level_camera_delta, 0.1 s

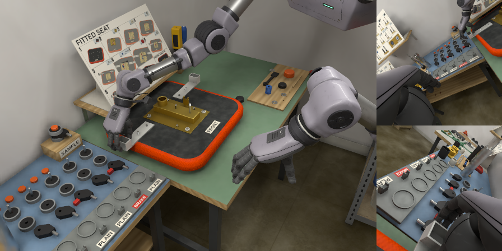R -255 816 948, 4 100 7, -50 8 -86, 45, tips 15 16 124, 23 77 125, 5 77 125, -12 42 61, -27 39 56. L 151 568 541, -2 100 -8, 97 0 -25, 96, tips 15 12 123, 26 -105 124, 5 -106 125, -16 -106 122, -40 -102 103. Base. Camera 893, -2 62 79, 100 3 0

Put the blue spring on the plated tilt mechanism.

R500500500500500500499t500501501i500499500m500500500r500499503l500499504 L500500500t500500500i500500500m500500500l500500500
